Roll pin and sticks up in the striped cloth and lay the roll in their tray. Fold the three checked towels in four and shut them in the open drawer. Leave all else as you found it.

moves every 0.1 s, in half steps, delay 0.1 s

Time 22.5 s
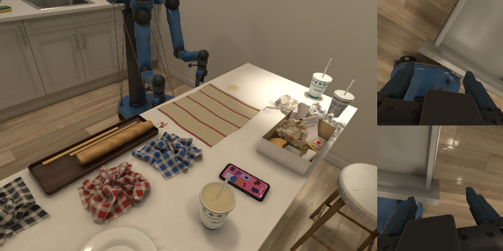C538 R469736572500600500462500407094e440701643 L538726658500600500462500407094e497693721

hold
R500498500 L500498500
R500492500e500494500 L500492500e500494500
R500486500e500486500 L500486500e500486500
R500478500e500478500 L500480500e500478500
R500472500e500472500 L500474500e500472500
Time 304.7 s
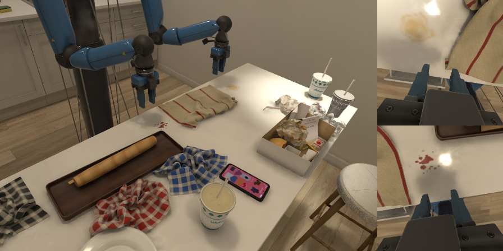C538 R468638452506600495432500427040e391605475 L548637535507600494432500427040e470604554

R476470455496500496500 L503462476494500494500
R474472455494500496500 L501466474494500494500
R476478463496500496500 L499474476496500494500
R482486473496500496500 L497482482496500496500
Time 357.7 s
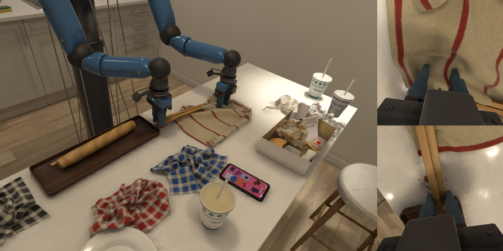C538 R481653441500600500565500424022e406601469 L552659491500600500432500427040e486596536

R494500492
R492500492
R492498492
R494498492
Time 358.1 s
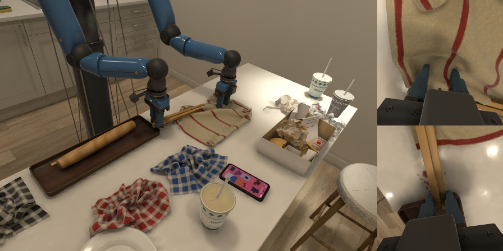C538 R479652440500600500566500424022e405601468 L552659491500600500432500427040e486596536

R494498492
R496498494
R496500494
R498500496
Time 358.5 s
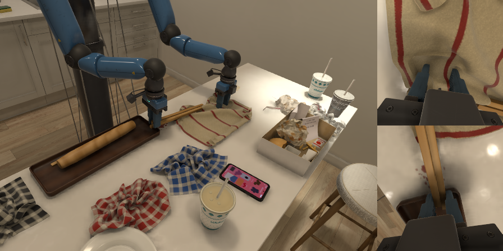C538 R478652438500600500566500424022e404602468 L552659491500600500432500427040e486596536

hold
hold
hold
hold
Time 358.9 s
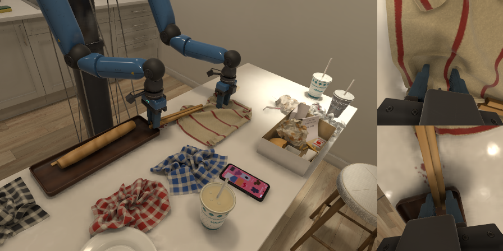C538 R477652438500600500566500424022e404602468 L552659491500600500432500427040e486596536

hold
L500508502
hold
hold
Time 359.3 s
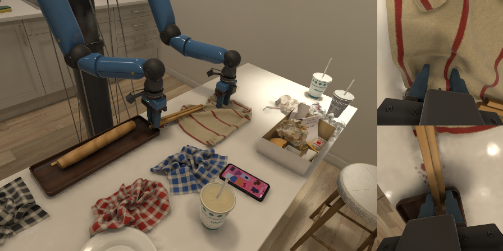C538 R477652438500600500566500424022e404602468 L552659491500600500432500427040e486597536

L500510502
R502500500
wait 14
R493494490 L500498504
R485488477500498500500 L500484506
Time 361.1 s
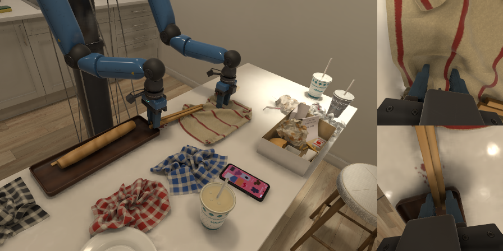C538 R477652437500600500566500424022e404602468 L552659491500600500432500427040e485597536

R476484463500494500500 L498466506
R468484456500494500500 L492454506
R463488450500496500500 L486450509
R465492448500496500500 L483454511498500498500
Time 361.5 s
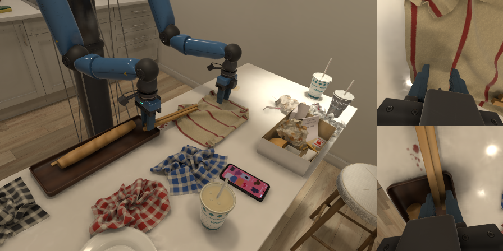C538 R471649428500600500568500427022e402602466 L551650493500600500432500427040e484598537

R471494445 L475458513496500496500
R475496441500498500500 L465460516496500496500
R477496439500496500500 L453462519
R479498439 L445464519498500498500
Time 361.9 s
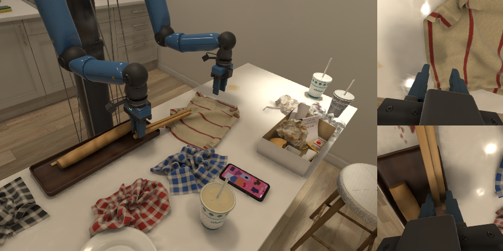C538 R465648415500600501570500429022e401601462 L543641496503600497432500427040e477601542

R481498437498498500500 L437466521496500496500
R481498437498498500500 L431468524496500496500
R485496449500498500500 L439476521
R492498464500498500500 L455484516500500498500
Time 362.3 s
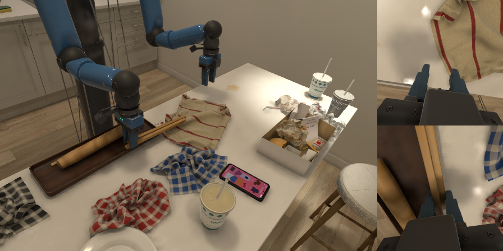C538 R461648403500600500571500430022e403600457 L531635501506600494432500427040e468604547

R497500480 L476494509
L494500502
hold
hold
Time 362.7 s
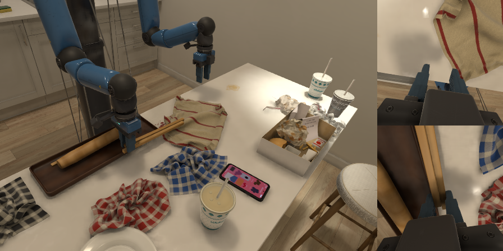C538 R460647399500600500572500430022e404599455 L526634502507600494432500427040e463605550

hold
hold
R498498502
R496498502
hold
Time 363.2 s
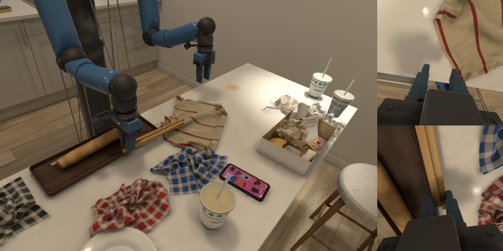C538 R460647399500600500572500430022e404599455 L526634502507600494432500427040e463605550

hold
hold
hold
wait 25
L493500484500504500500
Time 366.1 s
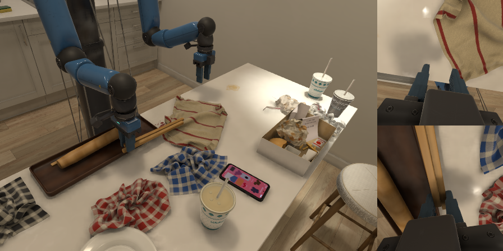C538 R460647399500600500572500430022e403599455 L526634502507600494432500427040e463605550

L486500465500508502500
L479504445502510502500
L474508433502512502500
L472512431502514502500
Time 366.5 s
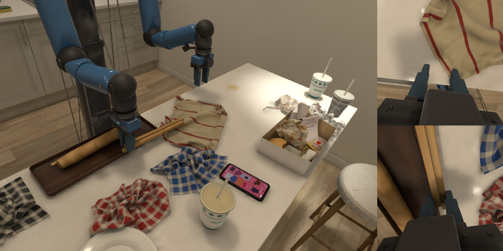C538 R460647399500600500572500430022e403599455 L522635491505600495427501432040e465604546

L474512435502514502500
L475516439502514502500
L477518443500514500500
L479520447500514500500
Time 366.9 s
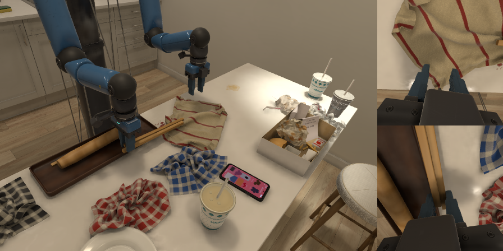C538 R460647399500600500572500430022e403599455 L517638477504600497420501440040e467603539

L481522453502514502500
L484524457502516502500
L484526459502518502500
L486530463502520504500
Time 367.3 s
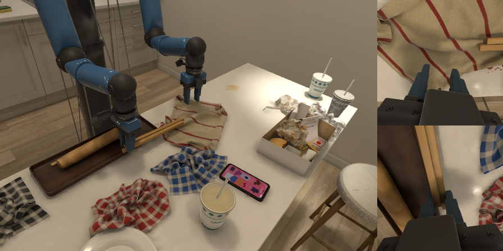C538 R460647399500600500572500430022e403599455 L513644467502600499413501451040e468601534

L486534469502520504500
L491530478502516502500
L493522484500512502500
L496512492
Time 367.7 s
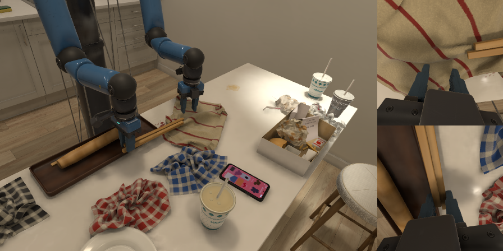C538 R460647399500600500572500430022e403599455 L511651462500600500408500462040e470600530

hold
hold
hold
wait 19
L500504500
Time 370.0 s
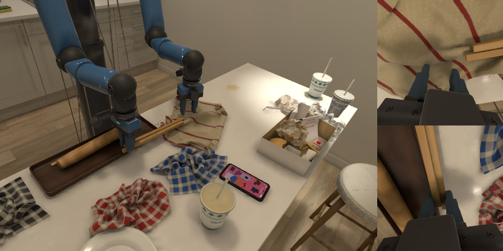C538 R460647399500600500572500430022e403599455 L511651462500600500407500462040e470600530

L498510500
L498516498
L498520498
L498520498
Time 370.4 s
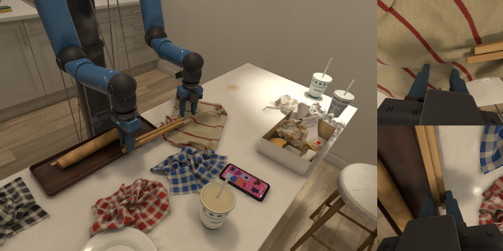C538 R460647399500600500572500430022e403599455 L510654461500600500407500462040e469600530

L496520498
L498516498
L498512500
hold
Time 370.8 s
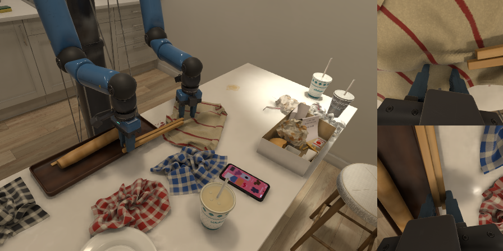C538 R460647399500600500572500430022e403599455 L510658461500600500407500462040e469600530

L500500500
hold
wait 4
L500502500
L500506500
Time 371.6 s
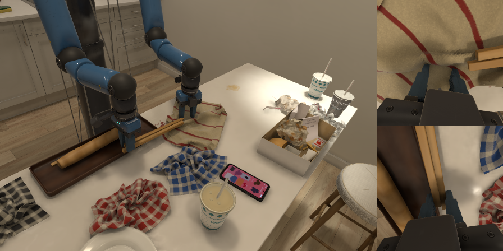C538 R460647399500600500572500430022e403599455 L510659461500600500407500462040e469600530

L500506500
L498504500
L498504500
L500506502
L500508502
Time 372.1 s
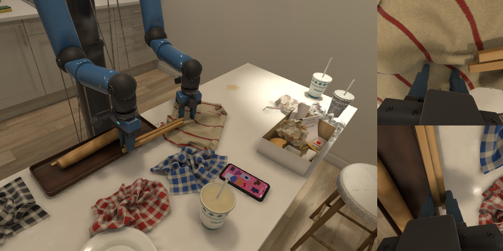C538 R460647399500600500572500430022e403599455 L510659461500600500407500462040e469599529

hold
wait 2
L500510502
hold
R502500498
